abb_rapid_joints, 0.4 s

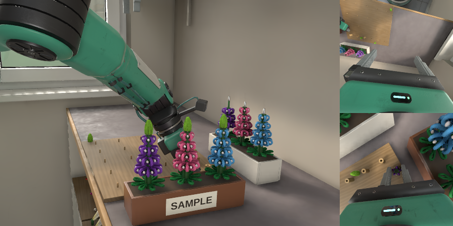R joints 97 53 -122 102 -126 58 87, 662 -364 32, 47 -20 -86, -37 -93 1, 28. L joints 118 18 -91 72 -67 105 -123, 626 61 431, 0 0 -100, 0 100 0, 110. Torso joints 600. Base. Camera 315 -996 358, 38 89 -25, 92 -39 2
T_ROB_R: MoveAbsJ [96.8,52.5,-121.6,102.0,-126.1,57.9,87.3], vmax, fine, tool0;
T_ROB_R: g_MoveTo 27.9;
T_ROB_L: MoveAbsJ [117.9,17.6,-91.3,72.2,-66.6,104.6,-122.7], vmax, fine, tool0;
T_ROB_L: g_MoveTo 110.0;
Set_torso [600.2];
Set_base [0.0,0.0,0.0];

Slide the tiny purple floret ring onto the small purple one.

T_ROB_R: MoveAbsJ [99.8,52.6,-121.4,102.8,-123.2,59.7,85.6], vmax, fine, tool0;
T_ROB_R: g_MoveTo 0.0;
T_ROB_L: MoveAbsJ [117.8,17.7,-91.3,72.4,-66.6,104.5,-122.6], vmax, fine, tool0;
Set_torso [601.6];
